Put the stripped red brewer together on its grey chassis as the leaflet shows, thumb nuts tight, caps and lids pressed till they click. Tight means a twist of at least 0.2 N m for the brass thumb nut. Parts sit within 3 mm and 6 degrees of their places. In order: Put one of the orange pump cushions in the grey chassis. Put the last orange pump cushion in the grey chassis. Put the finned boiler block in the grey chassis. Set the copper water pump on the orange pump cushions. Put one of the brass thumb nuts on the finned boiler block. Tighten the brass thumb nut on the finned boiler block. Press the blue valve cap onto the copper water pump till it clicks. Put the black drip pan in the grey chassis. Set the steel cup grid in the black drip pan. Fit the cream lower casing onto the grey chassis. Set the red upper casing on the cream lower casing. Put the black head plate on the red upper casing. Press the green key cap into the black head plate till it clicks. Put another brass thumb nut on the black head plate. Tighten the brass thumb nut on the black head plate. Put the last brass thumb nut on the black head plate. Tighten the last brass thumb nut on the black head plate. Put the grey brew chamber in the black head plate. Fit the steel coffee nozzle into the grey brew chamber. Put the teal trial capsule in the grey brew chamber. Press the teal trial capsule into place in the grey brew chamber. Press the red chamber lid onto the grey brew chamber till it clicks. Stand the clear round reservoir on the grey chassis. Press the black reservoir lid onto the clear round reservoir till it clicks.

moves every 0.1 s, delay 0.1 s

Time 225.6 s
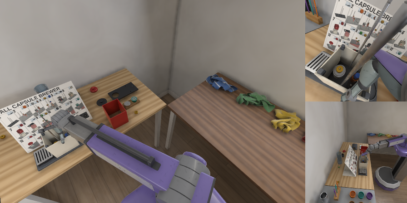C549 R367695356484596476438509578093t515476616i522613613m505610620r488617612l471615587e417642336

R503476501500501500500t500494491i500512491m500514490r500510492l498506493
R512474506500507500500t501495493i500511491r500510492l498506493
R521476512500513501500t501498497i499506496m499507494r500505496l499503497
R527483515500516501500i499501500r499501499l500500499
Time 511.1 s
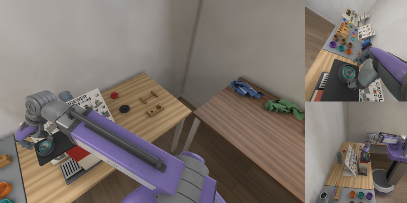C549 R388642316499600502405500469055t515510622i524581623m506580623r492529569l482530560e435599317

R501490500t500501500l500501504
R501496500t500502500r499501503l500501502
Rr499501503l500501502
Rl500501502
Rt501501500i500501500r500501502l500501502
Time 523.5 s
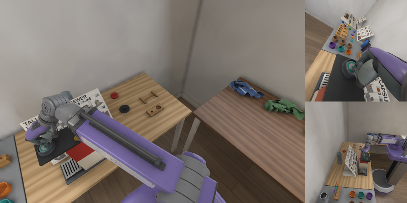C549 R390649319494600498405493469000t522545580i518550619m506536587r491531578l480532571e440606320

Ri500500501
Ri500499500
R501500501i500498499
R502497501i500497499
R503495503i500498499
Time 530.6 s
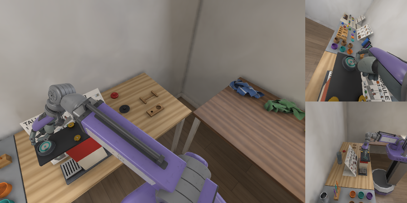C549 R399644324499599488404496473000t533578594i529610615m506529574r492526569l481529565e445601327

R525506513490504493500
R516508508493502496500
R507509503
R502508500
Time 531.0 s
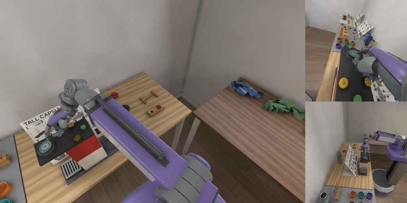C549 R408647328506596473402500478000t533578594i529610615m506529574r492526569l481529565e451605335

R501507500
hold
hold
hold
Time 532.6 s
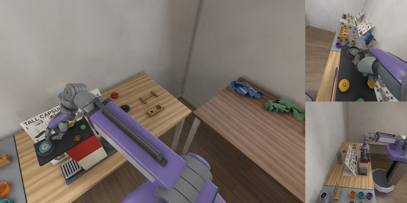C549 R406651327506596474402501479000t533578594i529610615m506529574r492526569l481529565e449607334

R500501499
R500501499i500500501
R500501499
R500501499i500501500
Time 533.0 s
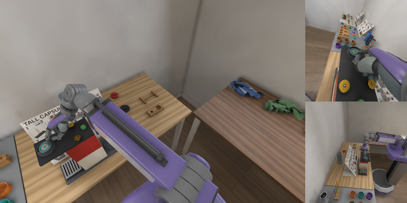C549 R405651326506596474402500479000t533578594i529611616m506529574r492526569l481529565e449608334

Ri499499500
hold
Ri499500500
Ri500501499
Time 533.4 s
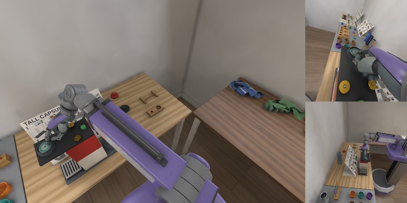C549 R405651326506596474402500479000t533578594i529611615m506529574r492526569l481529565e449608334

hold
hold
R501501501500500500500i499498501
R499500503i499497501
R495500504
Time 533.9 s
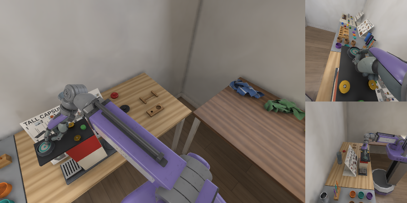C549 R405651326506596474402500479000t533578594i530612615m506529574r492526569l481529565e448608334

R493500502i498497501
R492500500i498497501
R493500499i498499501
R493501497
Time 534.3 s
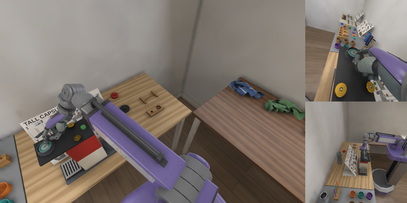C549 R402651327506596474402500478000t533578594i529609616m506529574r492526569l481529565e446608335

R494501495
R495500493
R498500492i499500500
R500500491
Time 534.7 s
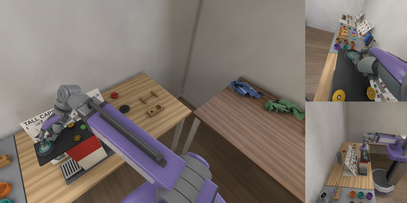C549 R399651325506596474402500479000t533578594i528609616m506529574r492526569l481529565e443608332

R501500491
R503500492
R505499493i501500500
R507499493
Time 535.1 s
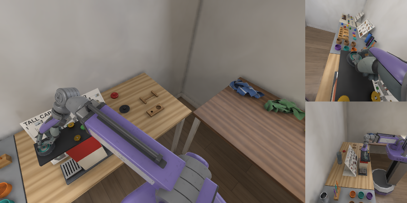C549 R400652321506596474402500479000t533578594i528610616m506529574r492526569l481529565e444608329

R508499495
R509499497
R508499499
R505499500
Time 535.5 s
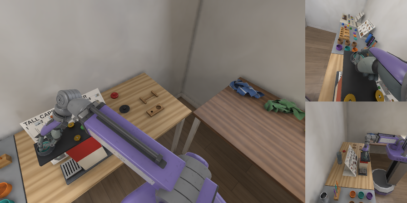C549 R403652319506596474402500479000t533578594i529610616m506529574r492526569l481529565e447608328

Ri500501500
R502499501
hold
hold
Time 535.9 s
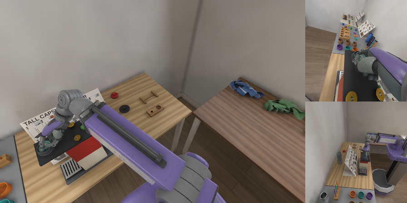C549 R403652319506596474402500479000t533578594i529611616m506529574r492526569l481529565e447608328

R498500500499499500500
R496500501
R496500501
R498501501
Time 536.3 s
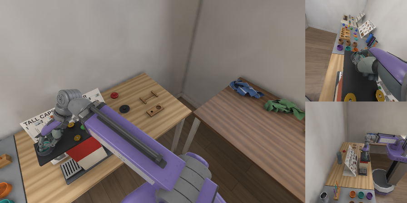C549 R402652319506596473403500478000t533578594i529611616m506529574r492526569l481529565e446608328

R500502501
hold
R501500500i500499500
R501500500
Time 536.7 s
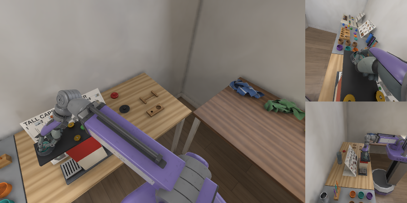C549 R401652319506596473403500478000t533578594i529611615m506529574r492526569l481529565e445609329

hold
hold
R501497500501500497500
R500494500501501494500
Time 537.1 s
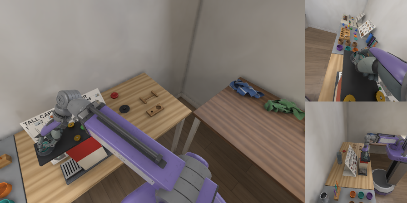C549 R401652319508596474403502478000t533578594i529611615m506529574r492526569l481529565e444608328

R500494500501501493500
R501495500502500494500
R504496499
R508498498500500499500
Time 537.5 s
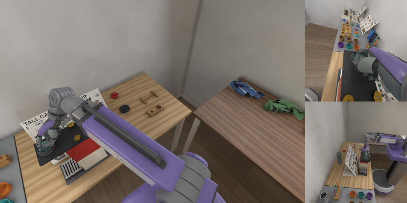C549 R401650319515596476403510478000t533578594i529610615m506529574r492526569l481529565e441605328

R510499499
R510499500
R509500502
R508500504
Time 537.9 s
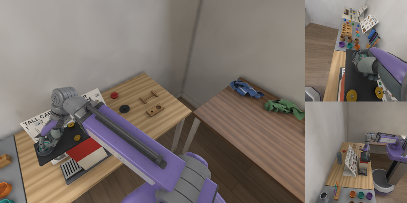C549 R405650319515596475403510479000t533578594i529610616m506529574r492526569l481529565e444605327

R508499505
R507499507
R505500508
R503500509
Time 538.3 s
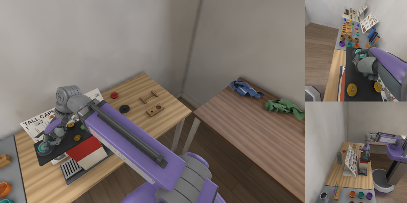C549 R407650322515596475403510479000t533578594i529610616m506529574r492526569l481529565e447605330

R501499509
R499499509
R497499508
R496500507
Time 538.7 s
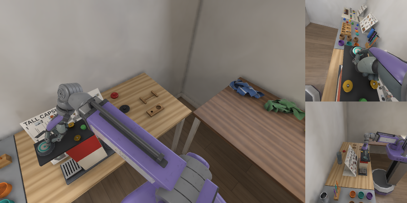C549 R407650325515596475403510478000t533578594i529610616m506529574r492526569l481529565e446605332

R495500505
R493500504
R492500502i498500500
R492501501
